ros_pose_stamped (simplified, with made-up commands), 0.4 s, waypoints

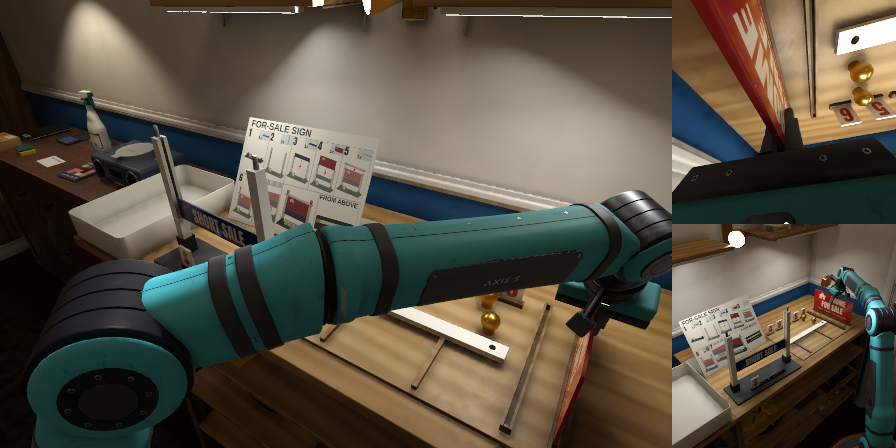R 796 -439 124, 35 4 -93, -10 100 0, 5. Base. Camera 202 -448 600, 64 57 -52, 65 -76 -4
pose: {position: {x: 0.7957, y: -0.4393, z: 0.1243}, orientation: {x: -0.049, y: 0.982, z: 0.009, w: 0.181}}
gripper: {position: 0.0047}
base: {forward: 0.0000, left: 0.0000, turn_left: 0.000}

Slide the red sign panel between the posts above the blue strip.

pose: {position: {x: 0.7397, y: -0.3536, z: 0.2375}, orientation: {x: -0.165, y: 0.970, z: 0.029, w: 0.178}}
gripper: {position: 0.0003}
base: {forward: 0.0001, left: -0.0001, turn_left: 0.000}
